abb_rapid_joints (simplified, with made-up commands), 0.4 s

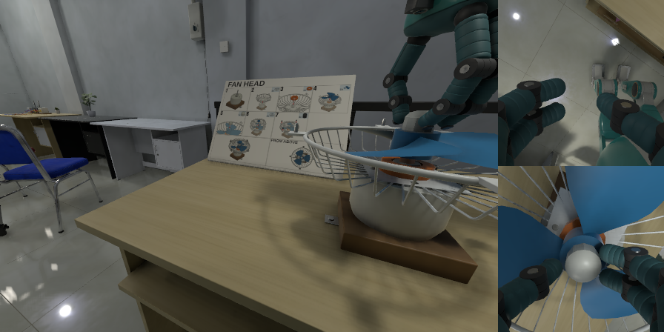R joints 105 90 -62 130 -74 92 70, 390 -249 181, -1 0 -100, -100 6 0, 30, tips 0 -25 146, 12 23 146, -12 23 146. L joints 122 94 -58 127 -56 104 -22, 351 254 294, 0 0 -100, 1 -100 0, 25, tips 0 22 145, 12 -21 146, -12 -21 146. Torso joints 387. Base. Camera 188 -11 195, 93 -11 -34, -12 -99 0
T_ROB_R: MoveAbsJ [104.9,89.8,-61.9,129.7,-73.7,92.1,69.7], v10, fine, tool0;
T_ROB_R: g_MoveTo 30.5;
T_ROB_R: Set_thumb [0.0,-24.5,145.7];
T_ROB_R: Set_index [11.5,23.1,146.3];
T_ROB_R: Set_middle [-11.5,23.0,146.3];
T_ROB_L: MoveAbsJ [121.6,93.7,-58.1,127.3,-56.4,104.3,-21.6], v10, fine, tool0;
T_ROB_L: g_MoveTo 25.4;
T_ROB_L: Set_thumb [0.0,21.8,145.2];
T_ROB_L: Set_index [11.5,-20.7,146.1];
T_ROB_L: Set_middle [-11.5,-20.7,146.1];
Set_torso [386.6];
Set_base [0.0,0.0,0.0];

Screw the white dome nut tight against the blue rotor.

T_ROB_R: MoveAbsJ [104.6,89.9,-61.6,129.7,-73.7,92.2,66.6], v10, fine, tool0;
T_ROB_R: g_MoveTo 7.9;
T_ROB_R: Set_thumb [0.0,-15.4,144.1];
T_ROB_R: Set_index [11.5,16.4,146.1];
T_ROB_R: Set_middle [-11.5,15.9,145.9];
T_ROB_L: g_MoveTo 25.5;
T_ROB_L: Set_thumb [0.0,21.1,145.8];
T_ROB_L: Set_index [11.5,-20.8,146.0];
T_ROB_L: Set_middle [-11.5,-20.8,146.1];
